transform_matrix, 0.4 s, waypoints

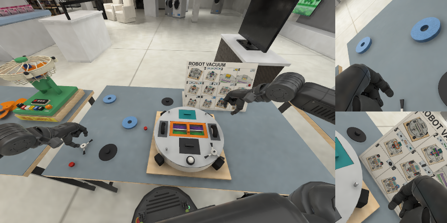R 395 -389 984, 0 0 -100, 98 17 0, 21, tips 15 22 124, 15 72 125, 6 44 74, -10 40 66, -22 39 60. L 417 328 896, 0 0 -100, -93 36 0, 24, tips 15 -20 124, 15 -74 125, 7 -43 74, -10 -40 66, -21 -40 59. Base. Head -11 46. Camera 89 -16 1381, 65 -14 -74, -20 -98 1
right matrix: -0.174 0.985 0.001 0.395 0.985 0.174 0.000 -0.389 0.000 0.001 -1.000 0.984; gripper: 0.021; thumb: 0.015 0.022 0.124; index: 0.015 0.072 0.125; middle: 0.006 0.044 0.074; ring: -0.010 0.040 0.066; little: -0.022 0.039 0.060
left matrix: -0.364 -0.931 -0.003 0.417 -0.931 0.364 -0.004 0.328 0.005 0.001 -1.000 0.896; gripper: 0.024; thumb: 0.015 -0.020 0.124; index: 0.015 -0.074 0.125; middle: 0.007 -0.043 0.074; ring: -0.010 -0.040 0.066; little: -0.021 -0.040 0.059
base: 0.000 0.000 0.000
head: -0.201 0.800

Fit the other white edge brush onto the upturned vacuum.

right matrix: -0.174 0.985 0.000 0.395 0.985 0.174 0.001 -0.389 0.001 0.000 -1.000 0.984; gripper: 0.020; middle: 0.006 0.043 0.073; little: -0.021 0.040 0.059
left matrix: -0.270 -0.963 -0.002 0.421 -0.963 0.270 0.001 0.353 -0.001 0.002 -1.000 0.882; thumb: 0.015 -0.019 0.124; ring: -0.010 -0.041 0.065
base: 0.000 0.000 0.001
